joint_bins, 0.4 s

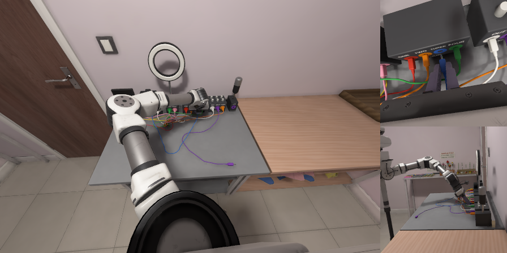R joints -33 100 108 94 113 57 -70, 887 -115 859, 53 -3 -85, -4 -100 0, 12. Torso joints 622. Base. Camera 249 -7 1413, 67 -6 -74, -9 -100 0

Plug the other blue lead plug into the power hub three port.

130 126 130 124 130 128 126 0 128 128 128 128
